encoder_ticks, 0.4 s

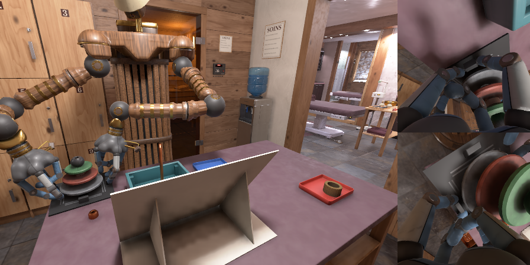R joints 82 64 -95 109 82 -86 0, 557 -385 32, -3 34 -94, 89 43 13, 54, tips 0 -31 181, -26 0 114, 0 43 179, -12 13 180. L joints 11 67 -97 110 57 -74 -53, 491 -226 40, 10 -32 -94, 90 43 -6, 77, tips 0 55 179, 10 0 179, 0 -43 179, 25 0 114. Torso joints 372. Base. Camera 1294 -86 469, -89 32 -32, 34 94 1
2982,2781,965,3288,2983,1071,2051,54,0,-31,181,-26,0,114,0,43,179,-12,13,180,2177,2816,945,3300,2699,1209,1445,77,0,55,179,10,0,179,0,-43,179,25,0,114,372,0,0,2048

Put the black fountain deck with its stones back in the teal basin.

2983,2781,965,3288,2982,1073,2051,40,0,-14,172,-26,0,113,0,43,179,-3,-4,176,2173,2807,939,3286,2688,1220,1440,78,0,55,179,10,0,179,0,-42,178,26,0,113,372,0,0,2048
